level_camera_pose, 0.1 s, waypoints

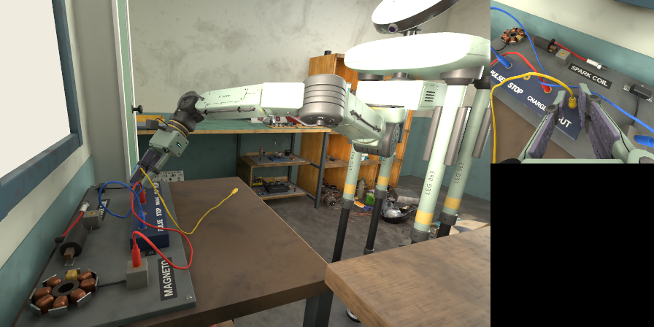R -252 230 615, -43 73 -53, -78 0 62, 20. Base. Camera 310, 1 27 96, 100 -5 0
R437558404457573447422500562020 B500500500

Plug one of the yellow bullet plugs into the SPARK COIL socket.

R437558404459576449422500563000
